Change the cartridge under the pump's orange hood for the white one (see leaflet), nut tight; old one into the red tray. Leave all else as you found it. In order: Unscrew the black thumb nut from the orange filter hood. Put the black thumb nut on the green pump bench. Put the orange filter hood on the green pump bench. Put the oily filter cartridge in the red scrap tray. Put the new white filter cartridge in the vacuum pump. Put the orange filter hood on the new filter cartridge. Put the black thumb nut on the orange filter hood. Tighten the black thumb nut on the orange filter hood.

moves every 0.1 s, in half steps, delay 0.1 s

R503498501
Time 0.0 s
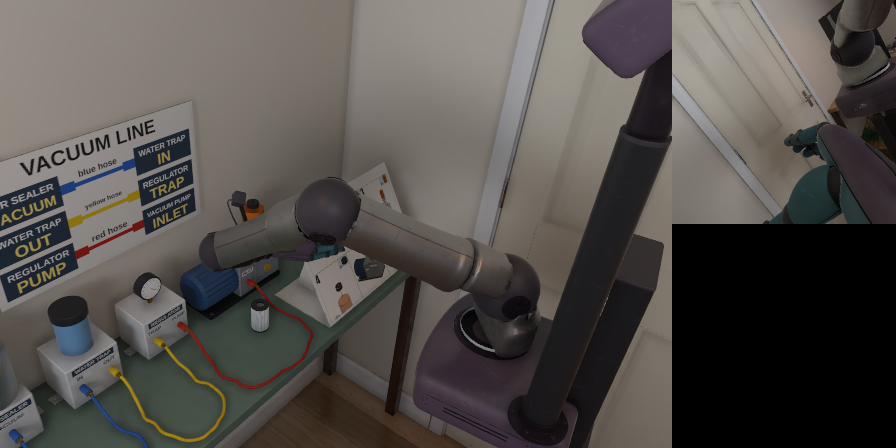C533 R503667512550521584586479453096t515488623i521606624m504606625r487607622l472604602e505611436

R503494501
R503480501e500484500
R503462501e500466500
R504446500e500450500
R504440500e503444501
R503444501e501448502
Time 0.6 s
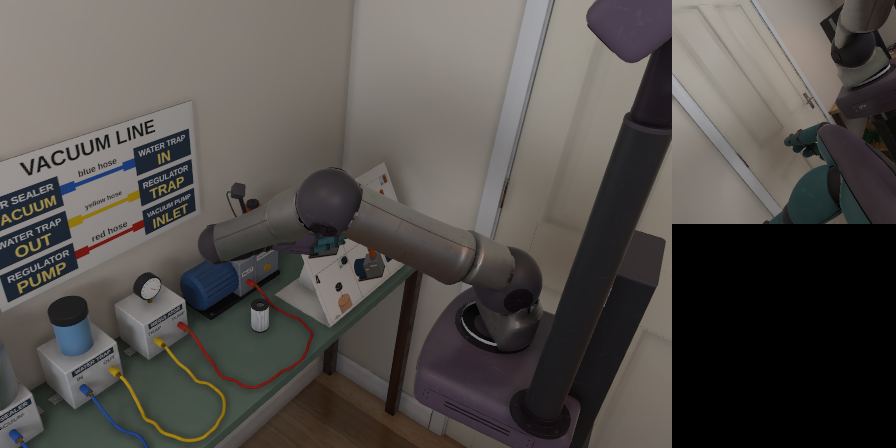C533 R503659512550521584586479453096t515488623i521606624m504606625r487607622l472604602e506603436

R503448501e500452500
R504452503e498454501
R503458501e496458500
R503472501e494468501
R503486501
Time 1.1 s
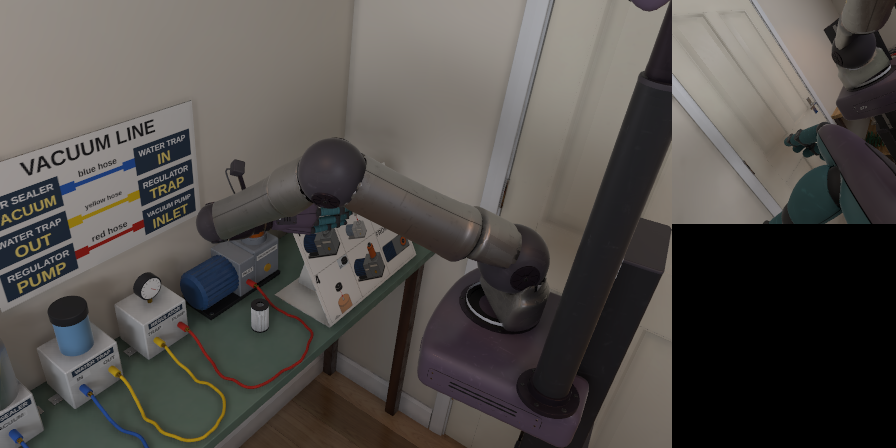C533 R503648512550521584586479453096t515488623i521606624m504606625r487607622l472604602e505592436

hold
hold
hold
hold
hold
B504498500
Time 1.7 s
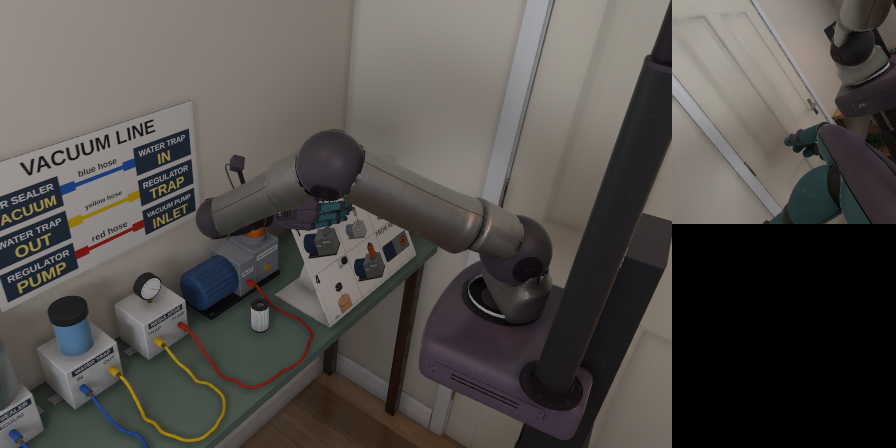C533 R503647512550521584586479453096t515488623i521606624m504606625r487607622l472604602e505592436

B515493500
B529486500
B540481500
B544479500
B541480500
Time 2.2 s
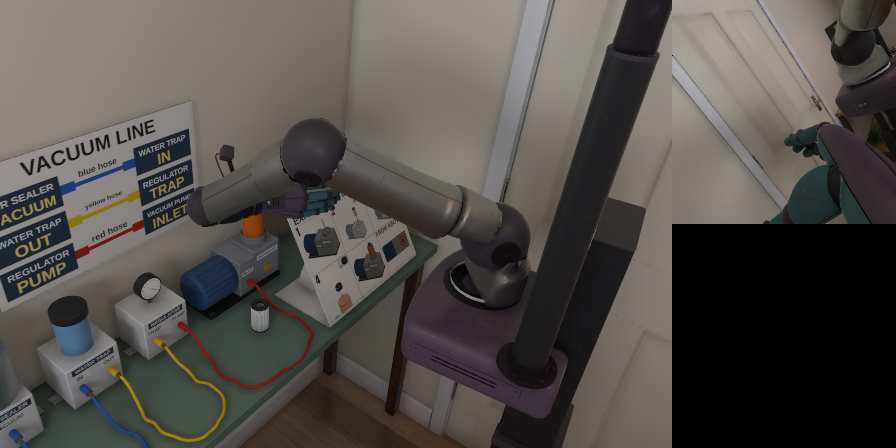C533 R493648527550521584586479454096t515488623i521606624m504606625r487607622l472604602e495592451

B531485500
B515493500
hold
hold
hold
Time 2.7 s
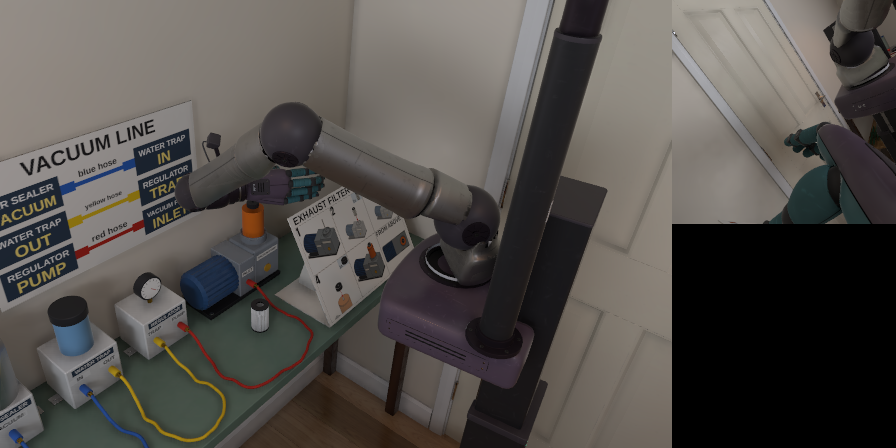C533 R489647534550521584586479453096t515488623i521606624m504606625r487607622l472604602e490591458

hold
hold
R504500503
hold
hold
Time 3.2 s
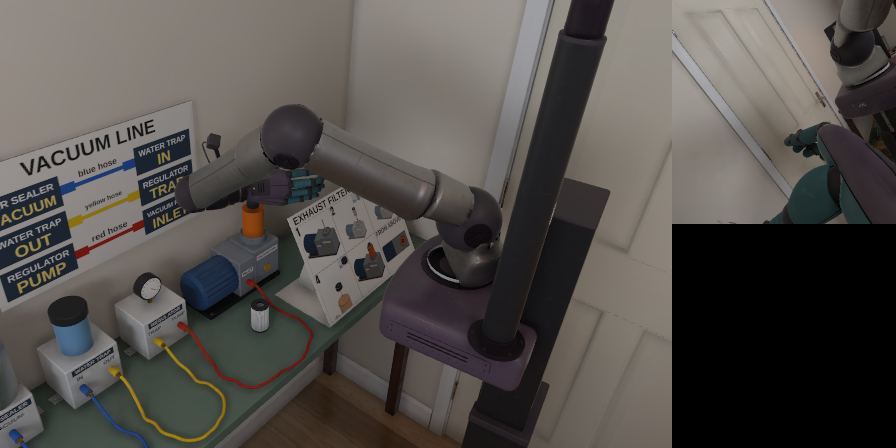C533 R488647534550521584586479453096t515488623i521606624m504606625r487607622l472604602e490592458

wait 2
Rt509505502i500504498m500501500
Rt540530500i501512494m500511498r500505499l500501499
Rt559560485i504528483m500527493r498515494l497504497
Rt549585465i505536474m500535486r497524488l493512491
Rt508589452i505530476m501531483r496527484l489518485
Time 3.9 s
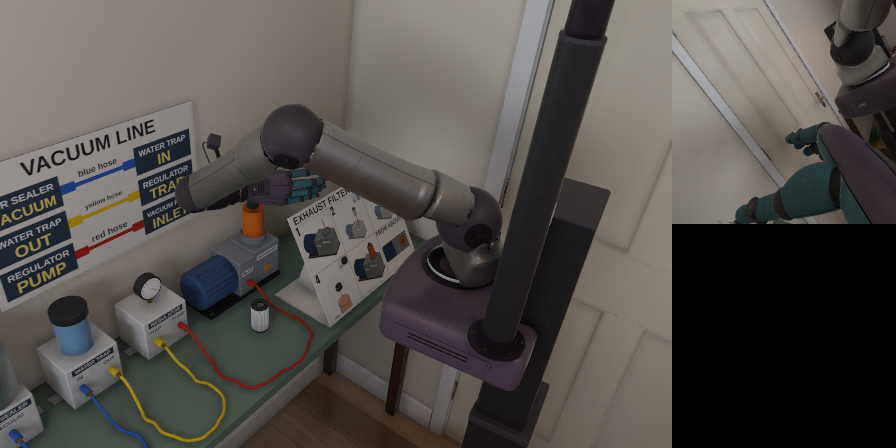C533 R488647534550521584586479453083t564525619i523622617m504625622r487616619l471604602e490592458

Rt483563463i503514486m501517488l490516485
Rt483529482i501504495m500509492r498509493l494511488
Rt489507498i498494506m500500499l498503496
Rt496491508i492471523m499470516r500486509l499500500
Rt490477512i490438530m499423513r503445516l503470518
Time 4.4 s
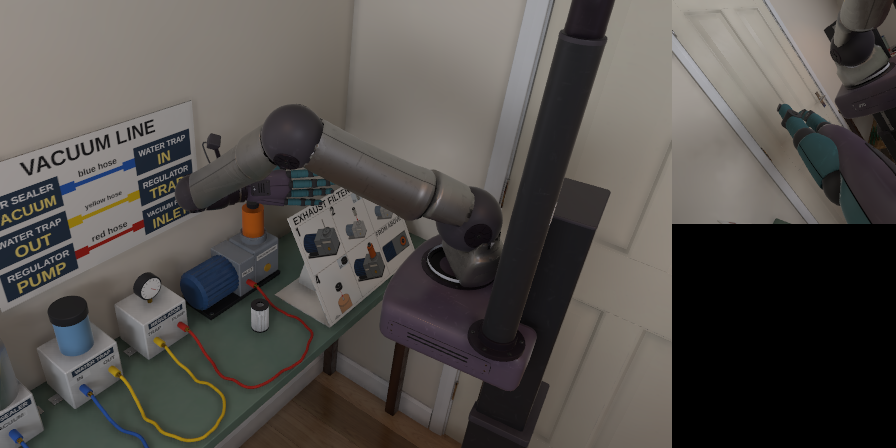C533 R488647534550521584586479453028t560600577i526640601m504648607r483639604l460623586e490592458

Rt481463510i493418520m501402477r506409490l512430509
Rt469455499i498435506m503426456r506420457l516421479
Rt473465493i500467497m502468459r504455451l512445458
Rt481478493i500494499l507482464
Rt491491498i500499500m500498493
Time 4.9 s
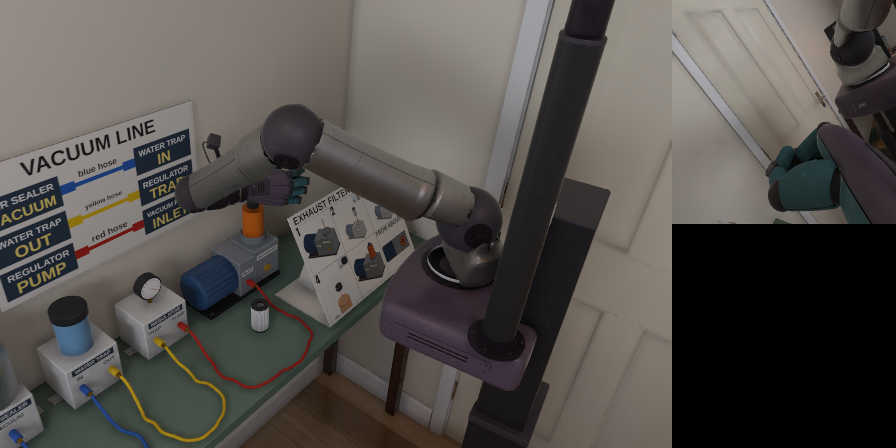C533 R488647534550521584586479453000t530550584i517548625m506544580r490541575l476538569e490592458

Rt496498497m500500495r500500494l501501495
R505502504503498510500t499499498i500497499
R507506510508496523500t499499498
R511508512512494535500
R513510516514494543500t498500499
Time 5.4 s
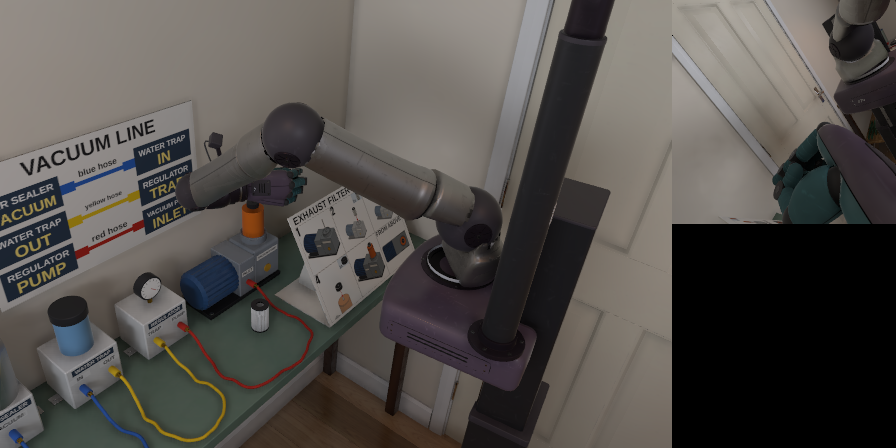C533 R488648535547523585588488454000t522544581i517548625m506544574r490540567l477539560e492589458

R513512516514494547500
R514514517515492549500
R512512514515492544500
R509510513512494535500e522472486
R507504508506496524500e512484489
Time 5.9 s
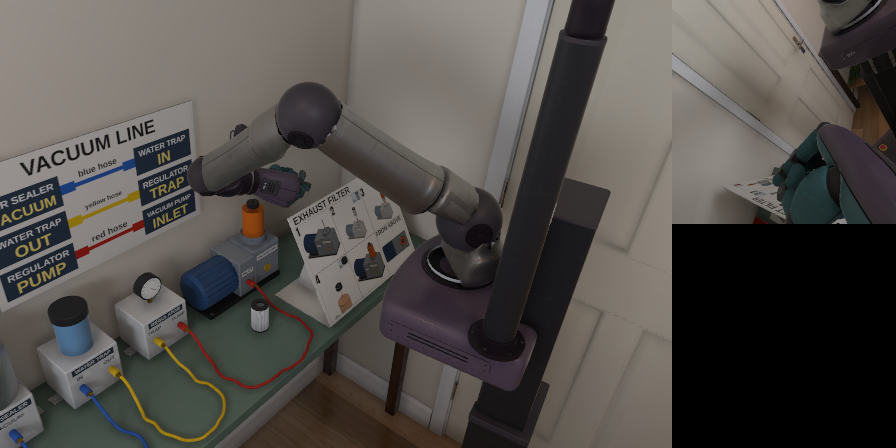C533 R490652539534526590588524460000t521545580i517548625m506544574r490540567l478539560e498580456

R505502504e506494494
R503500501500500504500
hold
R503498501
hold
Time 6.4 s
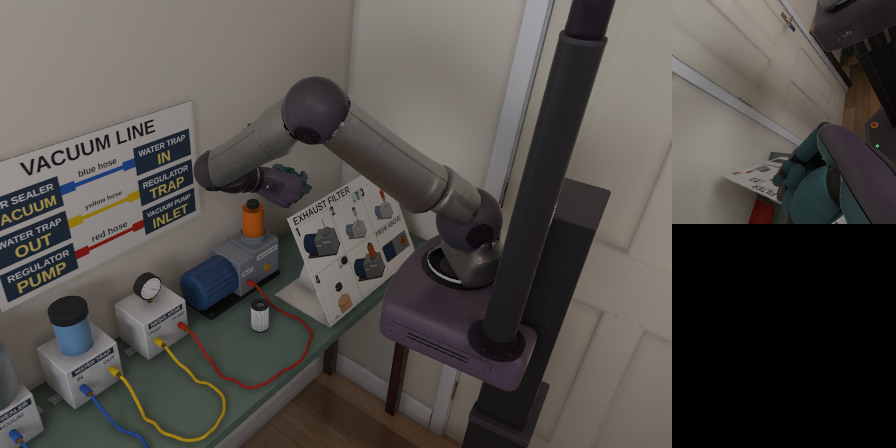C533 R490652540531527591587532461000t521545580i517548625m506544574r490540567l478539560e498579455

hold
R505498502
R508498502
hold
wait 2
R502504504505502518500
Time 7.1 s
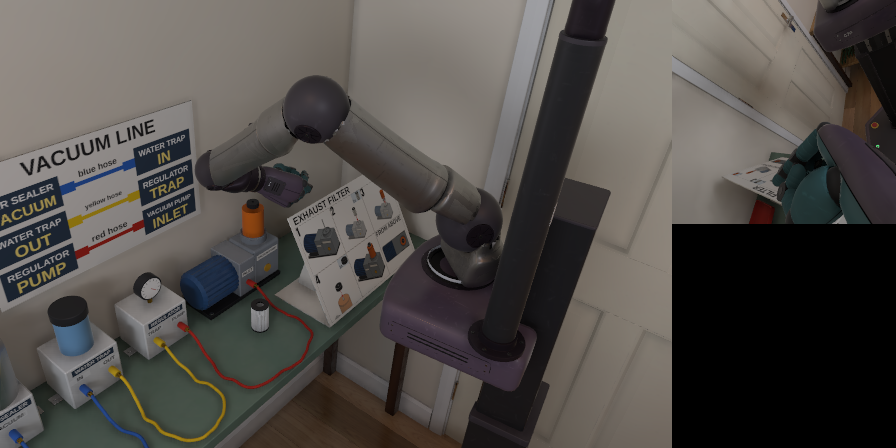C533 R491652540531527591587532461000t521545580i517548625m506544574r490540567l478539560e499579455

R502510508511504537500
R503514510517506557500
R503518510517506566500
R501520511518510572500
R499522512517512573500e536462492
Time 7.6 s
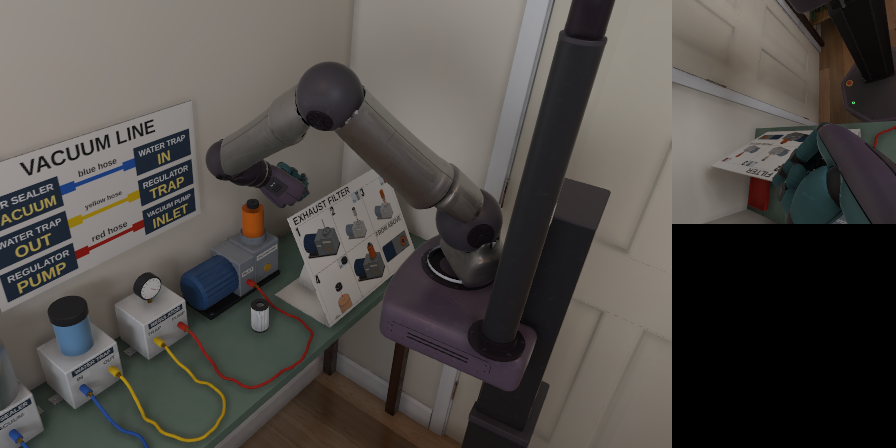C533 R490656542524527593564568464000t521545580i517548625m506544574r490540567l478539560e505571454

R498522513515516574500e534468491
R497520511514518572500
R496518509511522571500
R498516508508524570500
R497514506507526571500
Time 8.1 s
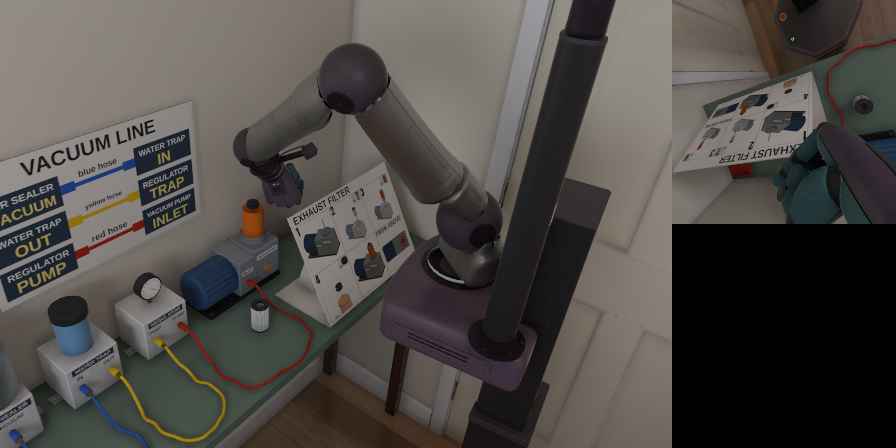C533 R489661544523530593511594467000t521545580i517548625m506544574r490540567l478539560e513564453

R497512506506528570500
R497510506503530569500
R497508506503532569500
R498506508500534568500
R499506507498534567500
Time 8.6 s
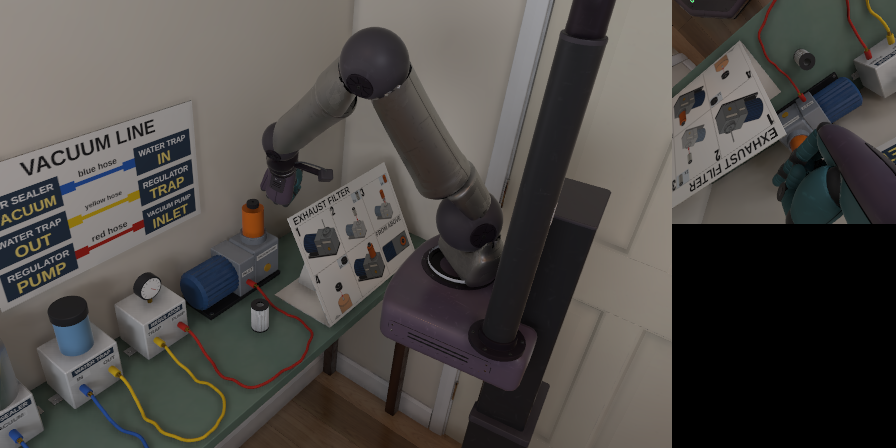C533 R487664545527540588453585475000t521545580i517548625m506544574r490540567l478539560e519559454

R501504506495534566500
R501502506495536566500
R501500506492538566500
R504500507490538565500
R504500507487536564500
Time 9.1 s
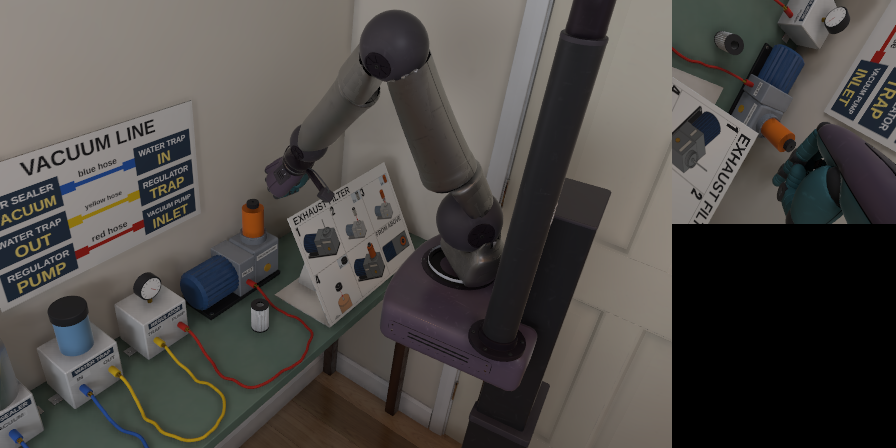C533 R486665546525559577412547493000t521545580i517548625m506544574r490540567l478539560e527554461

R506500506485536565500
R504498507482536564500
R506496506478536564500
R504498507474536562500
R503500505471534561500
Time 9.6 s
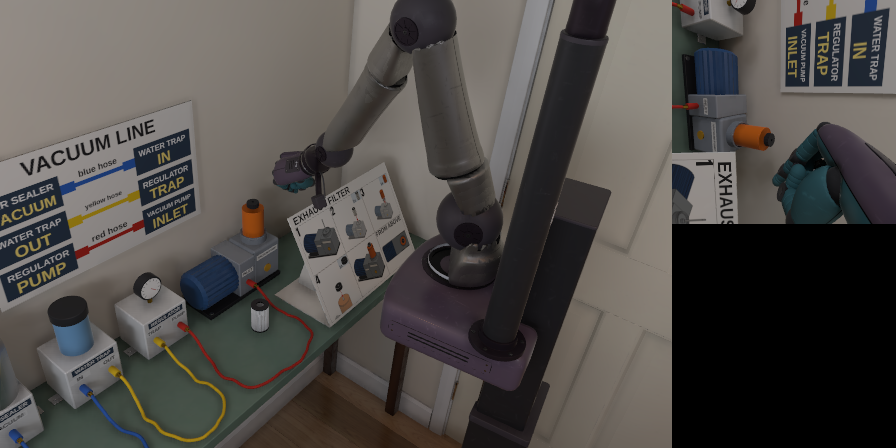C533 R486666547511579561402500518000t521545580i517548625m506544574r490540567l478539560e539549477

R501502506466534559500
R501504506461532558500
R499506510456530553500
R496506514454526550500
R495502516458522541500
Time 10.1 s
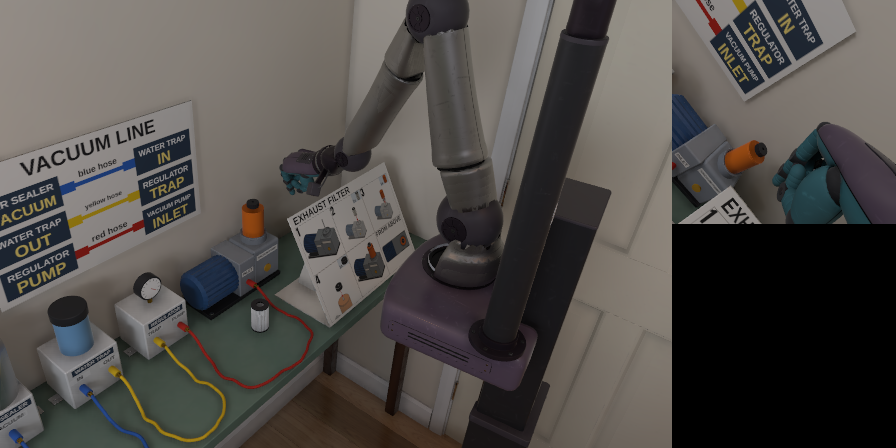C533 R485668548485593534417469546000t521545580i517548625m506544574r490540567l478539560e545550491

R497500515465516532500
R500498509478510519500
hold
hold
hold
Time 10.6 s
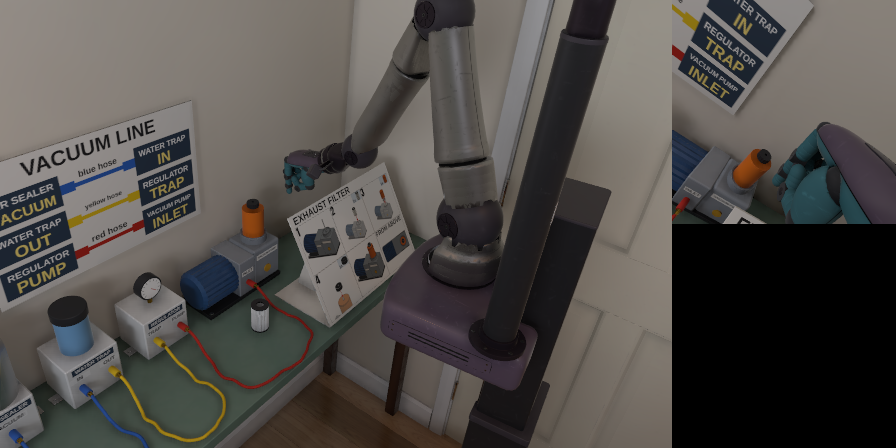C533 R484668550474594520425467558000t521545580i517548625m506544574r490540567l478539560e548551496

hold
hold
hold
R501500497
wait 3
B501500500
B509497500
